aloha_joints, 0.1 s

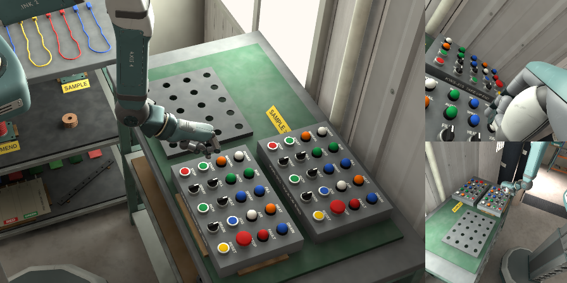R joints 35 60 125 -59 0, 471 -267 187, 24 -17 -96, 78 -55 30, 0, tips 21 44 80, 17 47 124, 6 44 74. Torso joints 938. Camera -114 -1072 1276, 41 56 -72, 82 -58 2
[0.607, 1.047, 2.179, -1.031, 0.001, 0.00, 0.021, 0.044, 0.080, 0.017, 0.047, 0.124, 0.006, 0.044, 0.074, 0.938]

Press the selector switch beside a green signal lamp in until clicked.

[0.640, 0.946, 2.289, -1.040, -0.002, 0.00, 0.022, 0.045, 0.081, 0.017, 0.048, 0.125, 0.006, 0.044, 0.075, 0.938]
